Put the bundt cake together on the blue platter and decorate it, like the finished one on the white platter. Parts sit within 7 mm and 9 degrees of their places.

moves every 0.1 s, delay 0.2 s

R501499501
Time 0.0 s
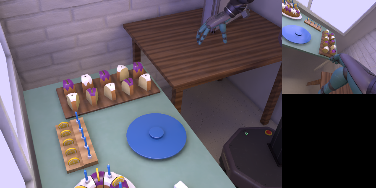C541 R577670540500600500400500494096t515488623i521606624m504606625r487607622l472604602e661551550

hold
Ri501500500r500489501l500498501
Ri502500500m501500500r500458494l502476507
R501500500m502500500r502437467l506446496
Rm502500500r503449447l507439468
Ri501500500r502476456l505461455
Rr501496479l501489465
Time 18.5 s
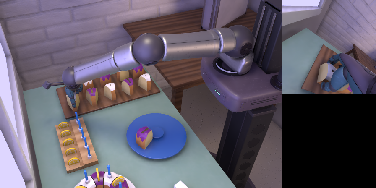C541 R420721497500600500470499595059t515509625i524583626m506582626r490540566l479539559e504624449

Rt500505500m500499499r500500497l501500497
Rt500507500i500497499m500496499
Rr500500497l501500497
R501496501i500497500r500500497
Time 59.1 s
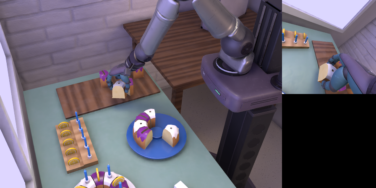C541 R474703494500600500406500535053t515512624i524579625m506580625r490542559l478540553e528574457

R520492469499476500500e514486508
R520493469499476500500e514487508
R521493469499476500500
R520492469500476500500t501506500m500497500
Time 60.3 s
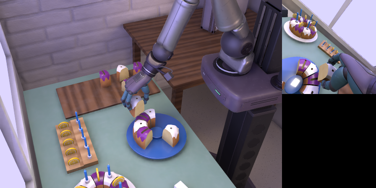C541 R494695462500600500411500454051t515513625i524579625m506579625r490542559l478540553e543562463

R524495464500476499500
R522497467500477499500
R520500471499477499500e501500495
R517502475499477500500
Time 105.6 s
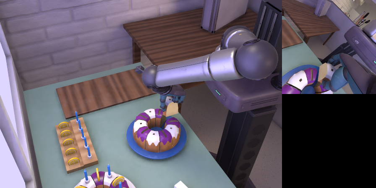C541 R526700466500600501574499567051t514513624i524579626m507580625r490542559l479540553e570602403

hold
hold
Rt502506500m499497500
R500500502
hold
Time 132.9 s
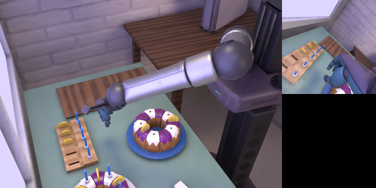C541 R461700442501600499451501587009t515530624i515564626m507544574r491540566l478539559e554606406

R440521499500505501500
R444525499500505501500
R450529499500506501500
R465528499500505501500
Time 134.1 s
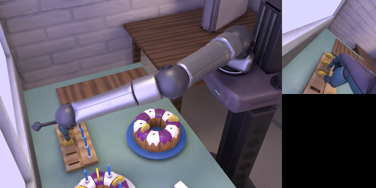C541 R425717441500600500463500593009t515530624i515564626m507544574r491540566l478539559e521634422

R502512500500501500500
R502518501
R502518501t500505500i500494500
R501513502
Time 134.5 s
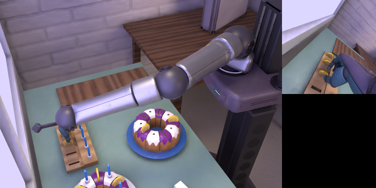C541 R425720440500600500464500593009t515530624i515564626m507544574r491540566l478539559e521636422

Rt500505500i501494500
Rt500505500i501494500
Rt500504500i501494500
Rt500504500i501494499
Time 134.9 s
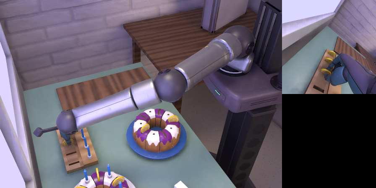C541 R425724440500600500464500593001t515535624i516558626m507544574r491540566l478539559e520639423

Rt500502499i500496498
R501500501m500500498r500500499l500500499
Ri500498499
Rm500500497r499500498l501500498
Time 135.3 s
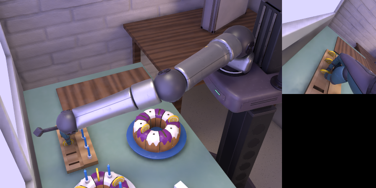C541 R425724440500600500464500593000t515536625i516555626m506544574r491540566l478539559e520639423

R501497501
R501490501
R501480501
R501464501e506482494
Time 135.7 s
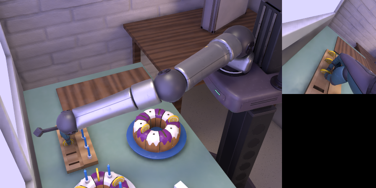C541 R425724440500600500464500593000t515537624i516555626m507544571r490540564l479539557e520639423

R502451502500501500500e506474494
R506449503500506500500
R514455505500512500500
R530467510500518500500
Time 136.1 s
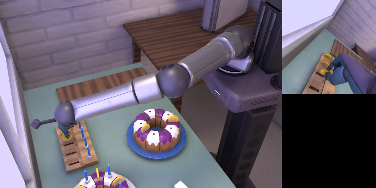C541 R425712440500600500465500594000t515537624i516555626m507544571r490540564l479539557e522633421

R546475515500521500500
R559483518500520500500
R566489520500519500500
R568494522500519500500e537480478
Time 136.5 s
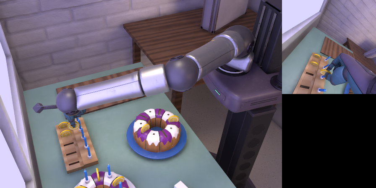C541 R436701444500600500484500599000t515537624i516555626m507544571r490540564l479539557e527624417

R569496522500520499500e536484481
R569497522500521499500
R569497522500521499500
R569497522500522499500
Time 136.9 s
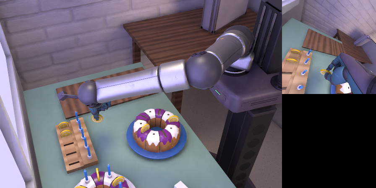C541 R458698450499600499507501600000t515537624i516555626m507544571r490540564l479539557e540615410

R569497522500522499500
R568497522500521499500
R564497521501520499500e527488493
R552498517501516499500e521492495
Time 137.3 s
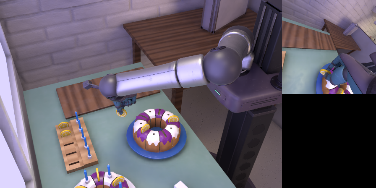C541 R482697458500600499532501595000t515537624i516555626m507544571r490540564l479539557e551609406

R538498512500512500500e516495496
R521499507e508496499
R510499504500503500500
hold
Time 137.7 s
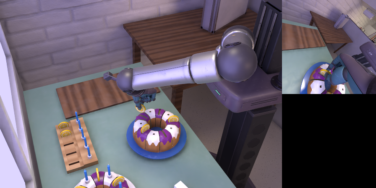C541 R498697463499600500548501588000t515537624i516555626m507544571r490540564l479539557e559605405

R501500502
hold
hold
hold
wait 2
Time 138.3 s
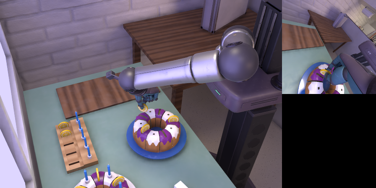C541 R500697463500600500550500587000t515537624i516555626m507544571r490540564l479539557e560605404

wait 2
R501505500499503500500
R501511500499505500500
R501515500499506500500
R501515500499505500500
R501513500
R501512501
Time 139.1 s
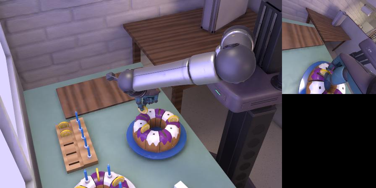C541 R500700463500600499553501585000t515537624i516555626m507544571r490540564l479539557e558606404

R501512501
R500512501t501503499
R500508501
hold
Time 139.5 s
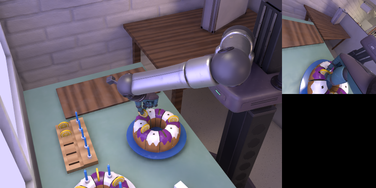C541 R500704463500600499555501583000t515537624i516555626m507544571r490540564l479539557e556609404

hold
hold
Rt500501500
Ri500499500
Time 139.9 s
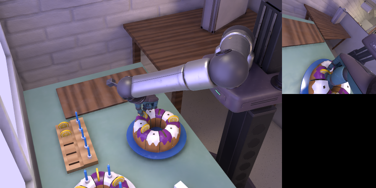C541 R500707463500600499555501583000t515537624i516555626m507544571r490540564l479539557e555610404

R501499501t500499500i500501500
Rt500497500i499503500
Rt500495500i499505500
Rt500493500i499508500m500500501r500500501l500500501
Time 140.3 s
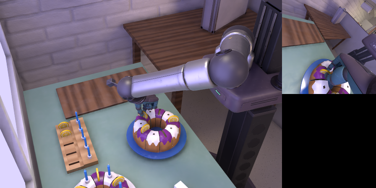C541 R500706463500600499555501583000t515536624i516556626m507544571r490540564l479539557e555610404

Rt500496500m500500502r500500502l500500502
hold
Rm500500502
hold
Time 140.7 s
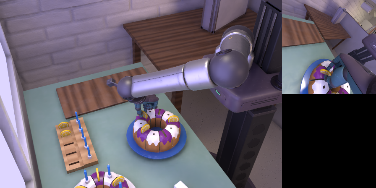C541 R500706463500600499555501583008t515530624i515562626m507544572r490540564l479539558e555610404

R501498501
R501491501
R500482501
R496473501500495500500
R489469500500490500500
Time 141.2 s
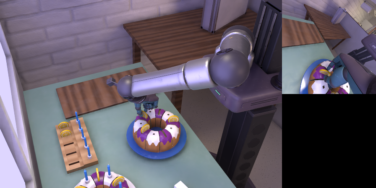C541 R500705463500600499555501583009t515530624i515564626m507544574r490540566l479539559e555609404

R473474498500484500500e502492502
R456483495500481500500
R441495494500480500500
R435504493500481500500
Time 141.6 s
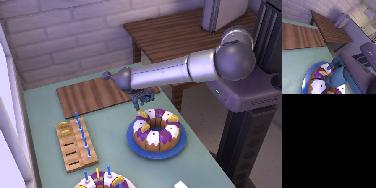C541 R494696462500600499545501589009t515530624i515564626m507544574r490540566l479539559e558604405

R433509493500482501500
R432511493500481501500
R432512493500480501500
R432513492500480501500e463527515
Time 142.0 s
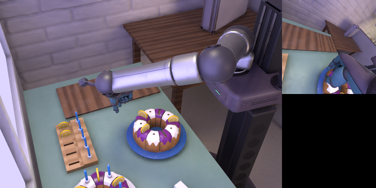C541 R472697459501600499524501597009t515530624i515564626m507544574r490540566l479539559e548609408

R432512492500481501500
R433514492500482501500
R433516493500482501500
R435520493500482501500
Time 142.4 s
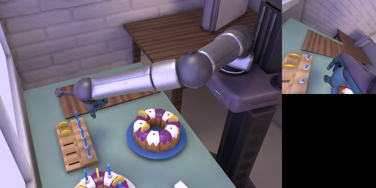C541 R449701456501600500501500600009t515530624i515564626m507544574r490540566l479539559e535617413

R442526494500480501500
R451530494499479501500
R467531496499480501500
R481526498499484501500
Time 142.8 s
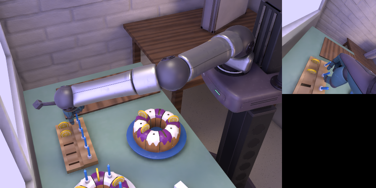C541 R427708453501600501479500598009t515530624i515564626m507544574r490540566l479539559e521627422

R492517500500490501500
hold
hold
hold
